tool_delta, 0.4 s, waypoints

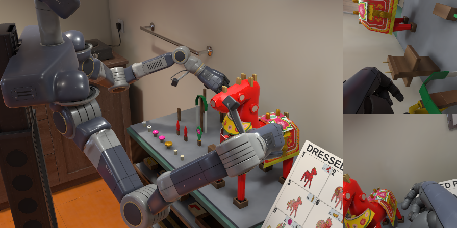R 185 494 879, -15 51 85, 96 -13 25, 20, tips 17 23 106, 17 72 107, 6 44 74, -10 40 66, -21 39 60. L 187 661 1514, 57 75 33, -50 0 87, 11, tips 15 -28 124, 15 -65 125, 6 -44 75, -10 -40 66, -21 -39 60. Base. Camera 832, -2 44 90, 100 4 0

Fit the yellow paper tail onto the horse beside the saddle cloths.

R500500500500500500501t500500500i500501500m500500500r500500500l500500500 L500500532500500500501t500500500i500500500m500500500r500499500l501500500 B500500500
